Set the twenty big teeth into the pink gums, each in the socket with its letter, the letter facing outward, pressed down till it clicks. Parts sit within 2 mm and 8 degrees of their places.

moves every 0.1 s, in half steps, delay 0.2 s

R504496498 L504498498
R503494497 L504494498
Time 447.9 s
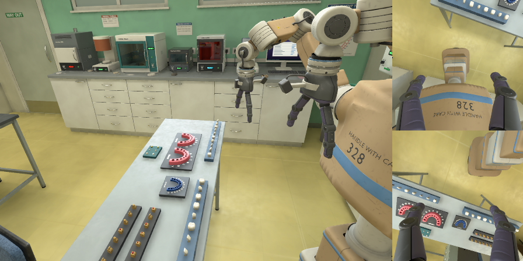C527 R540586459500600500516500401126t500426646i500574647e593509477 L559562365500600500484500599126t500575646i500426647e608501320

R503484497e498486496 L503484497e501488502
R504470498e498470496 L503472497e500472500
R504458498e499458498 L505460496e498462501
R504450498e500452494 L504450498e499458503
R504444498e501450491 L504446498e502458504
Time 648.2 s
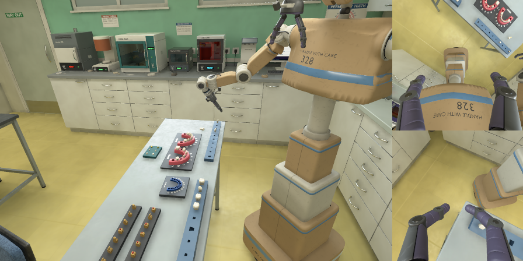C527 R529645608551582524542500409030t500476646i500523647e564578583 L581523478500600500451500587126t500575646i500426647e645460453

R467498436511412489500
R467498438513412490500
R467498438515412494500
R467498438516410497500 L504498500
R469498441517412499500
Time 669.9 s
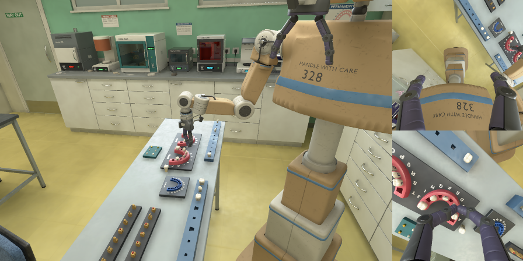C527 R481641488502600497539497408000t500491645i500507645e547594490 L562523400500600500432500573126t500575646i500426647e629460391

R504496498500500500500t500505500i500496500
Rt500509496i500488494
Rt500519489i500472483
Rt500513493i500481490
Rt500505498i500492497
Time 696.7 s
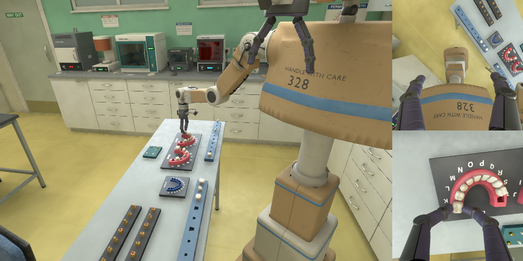C527 R472654549499600497470497405013t500485645i500515646e519581501 L542523381500600500433500574126t500575646i500426647e609460370

R502508499
R504508498
R504512498
R504518498
R506522498499500498500
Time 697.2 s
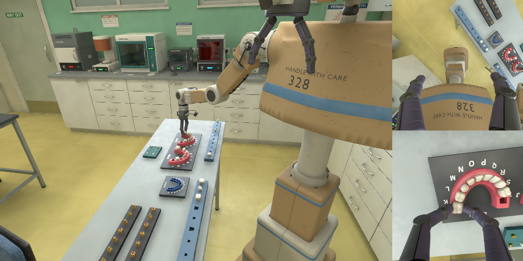C527 R472655549499600498470497405013t500485645i500515646e518580502 L542523381500600500433500574126t500575646i500426647e609460370

R506522498
R506518498
R506508498
R506496498
R506490498
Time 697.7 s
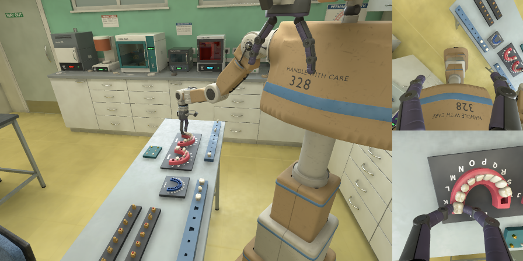C527 R472656549499600498470497405013t500486645i500516646e517580502 L542523381500600500433500574126t500575646i500426647e608461371

R504488498
hold
R504488498
hold
hold
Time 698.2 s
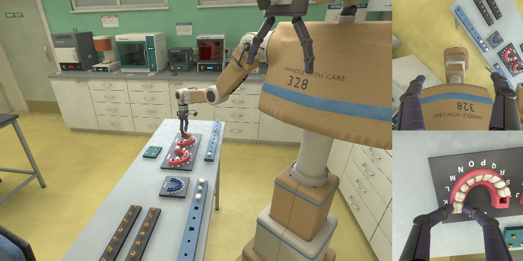C527 R472655548500600497470497405013t500485645i500515646e518581501 L542523382500600500433500574126t500575646i500426647e609460370

R504492500t500521490i500470484
R504490500t500507497i500489496
R504478498t500499500i500501500
R504464498t500497500i500503500
R504456498t500495500i500505500
R504454498t500495501
R502456499i500504500
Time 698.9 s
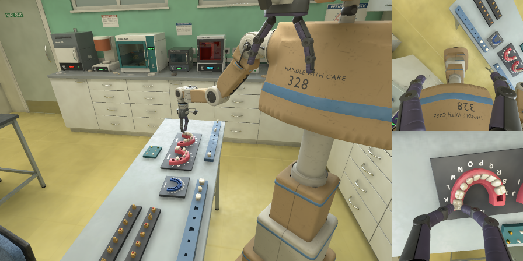C527 R472650548499600498470498405016t500483645i500516646e519582500 L542523381500600500433500574126t500575646i500426647e609460370

R502466499t500498500
R504478500t500498500
R504486500t500499500
R504492498
hold
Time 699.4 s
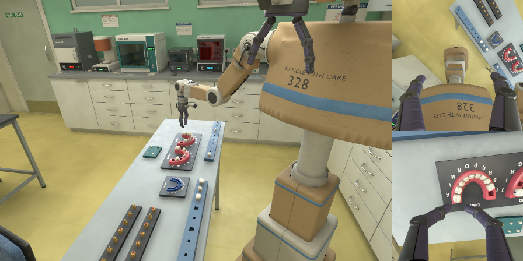C527 R472642549499600498470498405026t500479646i500521646e520582500 L542523381500600500433500574126t500575646i500426647e609460370

hold
hold
B496500500
B484501500
B468502500
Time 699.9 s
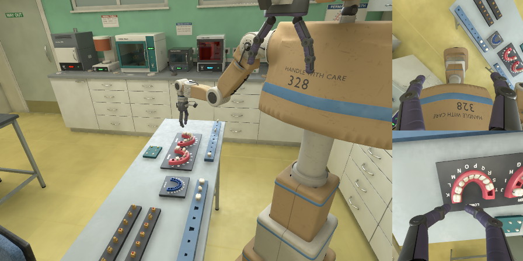C527 R472642549500600497470498405026t500478646i500521646e520582501 L542523382500600500433500574126t500575646i500426647e609460371

B456503500
B452503500
B453503500
B464503500
B479502500
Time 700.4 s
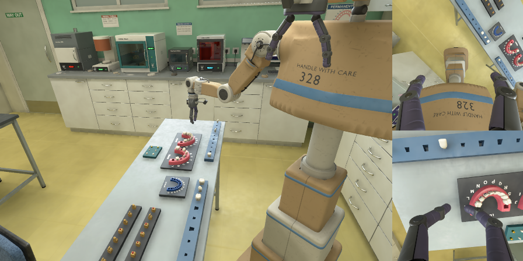C527 R491642563499600497470497405026t500478646i500521646e537582514 L561523397500600500433500574126t500575646i500426647e627460384

hold
hold
hold
hold
hold
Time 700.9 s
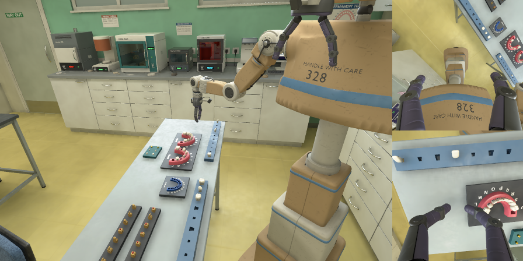C527 R493642565500600498470498405026t500478646i500521646e541582517 L563524398501600500433500574126t500575646i500426647e630460387

hold
hold
hold
R502496499
Ri500499500
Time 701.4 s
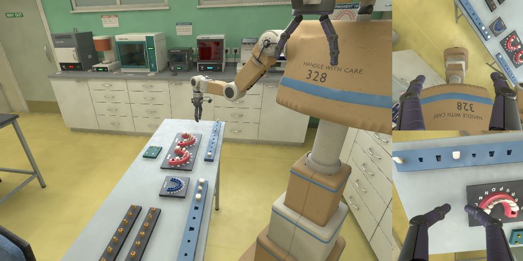C527 R494642565500600497470497405026t500478646i500521646e541582517 L564523398500600500433500574126t500575646i500426647e630460387

R507498491500504500500t500502499i500496499
R508498477500512500500t500506498i500491497
R510502452500526500500t500502500i500496499
R516504428500540500500t500498501i500503501
R521508405500552500500
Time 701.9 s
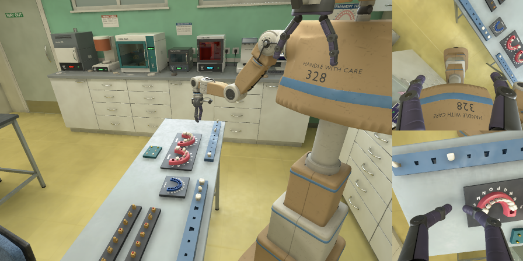C527 R495642560499600498460498408016t500482644i500515645e543585513 L564523398500600500433500574126t500575646i500426647e630460387

R526510387500562500500
R528508380498568501500
R528506375498570501500
R525502374498572501500
R526500376498570501500
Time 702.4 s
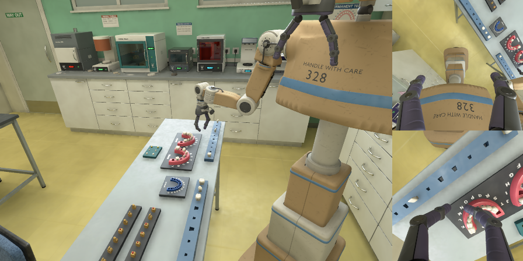C527 R500645531498600499417498444024t500479646i500520646e560595498 L564523398500600500433500574126t500575646i500426647e630460387

R525498383497566499500
R522498393497560499500
R519502412498550501500
R518506425498542501500
R514510444497532499500
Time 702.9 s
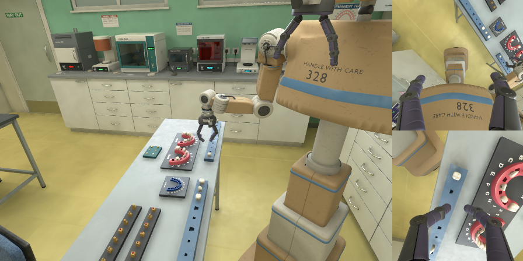C527 R506645501497600501400497498024t500479646i500520646e572596498 L564523398500600500433500574126t500575646i500426647e630461387

R510514461497522499500
R507514475498514501500
R505510487498508501500
R504506494500504500500
R503502497
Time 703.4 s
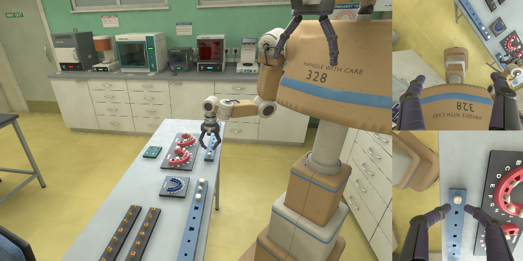C527 R508649491497600500402497518024t500479646i500520646e574596497 L564523398500600500433500574126t500575646i500426647e630461387

hold
hold
R502506499
R501518497498502501500
R501524497
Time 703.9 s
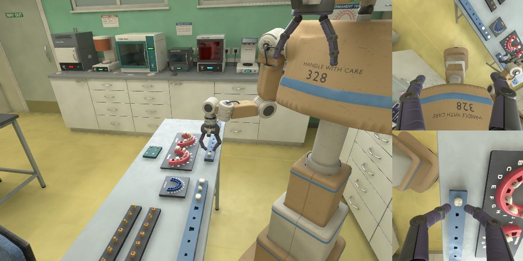C527 R508651491498600501402498518024t500479646i500520646e574596496 L564523398500600500433500574126t500575646i500426647e630460387

R501526497
R502518499
R504510500t500504500i500496500
R503502501
Rt500504500i500496500
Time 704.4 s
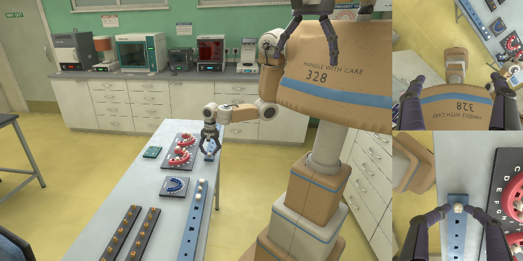C527 R507657490498600500402498519023t500480646i500520646e574597490 L564523398500600500433500574126t500575646i500426647e630460387

Rt500504500i500496500
Rt500504500i500496500
Rt500504498i500493497
Rt500514493i500477489
Rt500524487i500464479
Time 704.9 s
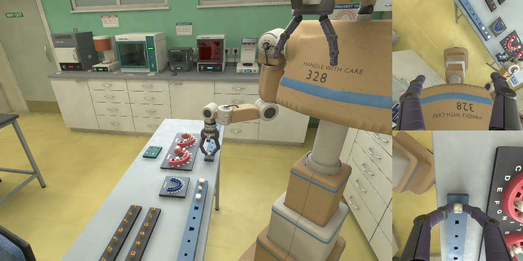C527 R507657490497600500402498519015t500484646i500516647e574597490 L564523398500600500433500574126t500575646i500426647e630460387

R502494499t500526486i500463477
R502482499t500526486i500463477
R500468500500498500500
R481456506500490500500
R456450510500478500500
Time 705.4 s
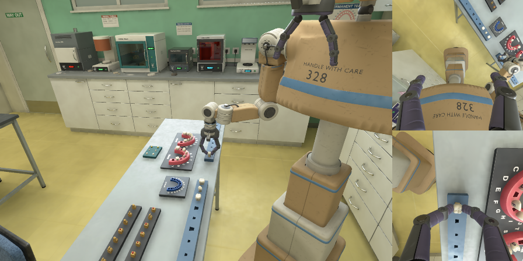C527 R507654490497600500402497519011t500486645i500514645e574597493 L564523398500600500433500574126t500575646i500426647e630461387

R424444515500460500500
R396442520500442500500
R384458529500424500500
R393482534500416500500
R416494533499418503500
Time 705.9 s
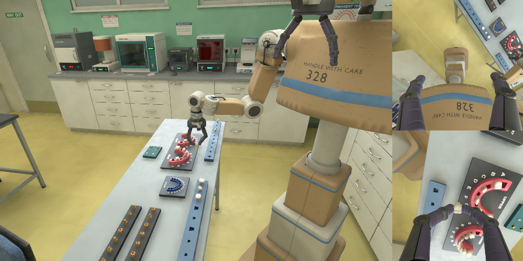C527 R485641495498600499403498476011t500486645i500514645e552594493 L563523398500600500433500574126t500575646i500426647e630461387

R444496528500426504500
R471498523502438504500
R486502519501450502500
R495508513501466502500
R499512507501476502500
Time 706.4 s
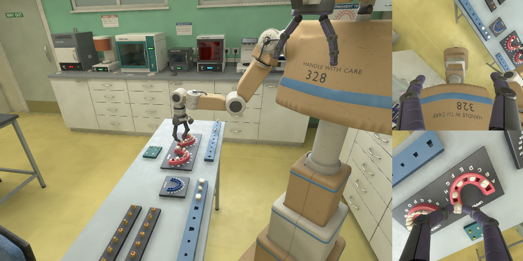C527 R470642502499600498437497423011t500486645i500514645e538588491 L564523398500600500433500574126t500575646i500426647e631460387

R503510503501486502500
R503506503501492502500
R505502502
hold
hold
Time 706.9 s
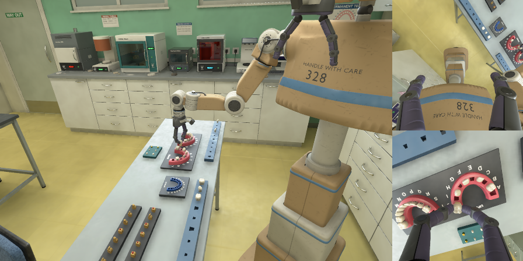C527 R470645504498600498447497415011t500486645i500514645e538588491 L564523398500600500433500574126t500575646i500426647e631460387

R502496499
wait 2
R504504500501496497500
R506512500502494495500
R507516497501496497500
R507516497500498500500
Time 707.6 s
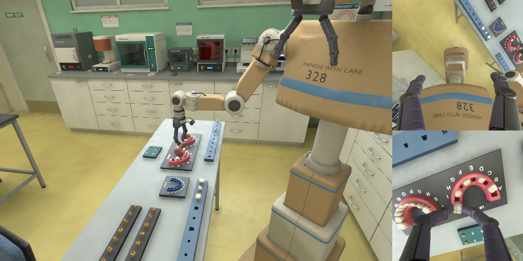C527 R470646504500600499449499414011t500486645i500514645e537588492 L564523398500600500433500574126t500575646i500426647e630460387

R506512500
R504506500
hold
hold
R502496499
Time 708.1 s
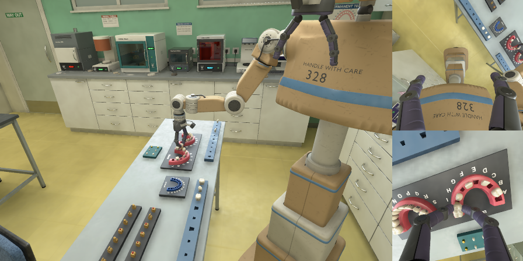C527 R471650503501600499450499413011t500486645i500514645e538588491 L564523398500600500433500574126t500575646i500426647e631460387

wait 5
R504496500
hold
hold
R503496501
hold
hold
R503498501
R503500501500498500500
R501504502
R500508500
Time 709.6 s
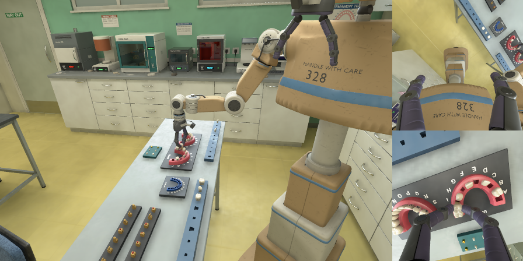C527 R471650504501600499450499413011t500486645i500514645e537588491 L564523398500600500433500574126t500575646i500426647e630460387

R502514499
R504518498
R506520500
R506522500
R504518500
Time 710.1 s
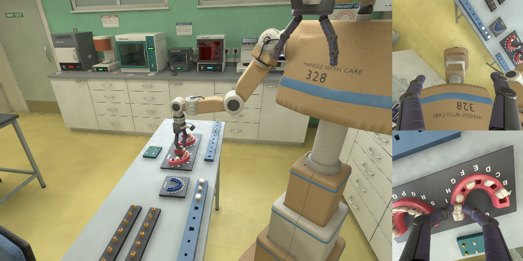C527 R470655504501600499451499413011t500486645i500514645e537587491 L564523398500600500433500574126t500575646i500426647e631460387

R504522500
hold
hold
R504508500
R504496500
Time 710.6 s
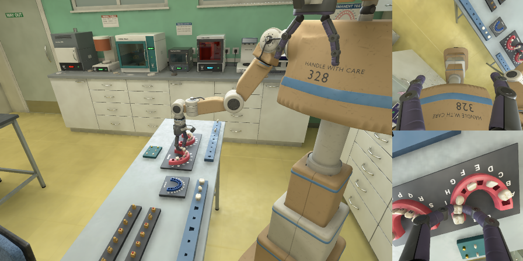C527 R470656504500600499451499413011t500486644i500514645e536587492 L564523398500600500433500574126t500575646i500426647e630461388

R504490500
R504488500
R504488500
hold
hold
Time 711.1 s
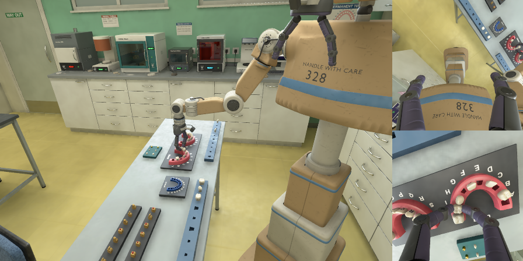C527 R470656504501600498451499413011t500486644i500514645e537588491 L563523398500600500433500574126t500575646i500426647e630460387

hold
Rt500519490i500470484
Rt500507497i500489496
R504480500t500499500i500501500
R505466502500502500500t500497500i500503500
R512456512500506500500t500494501i500504500
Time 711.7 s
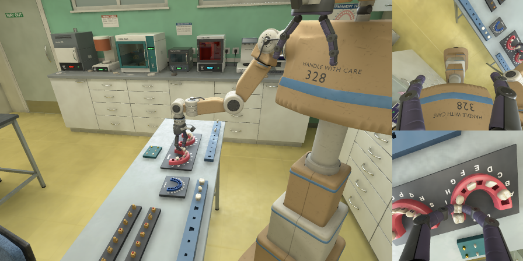C527 R470654504500600499451499413011t500487644i500515646e537588491 L564523398500600500433500574126t500575646i500426647e631460387

R520454526498510501500t500497502i500502501
R534466549496518502500t500503500i500493499
R547482571496528502500t500501501i500499501
R562492591495536504500t500508497i500488496
R570496601494540507500t500498501i500503501
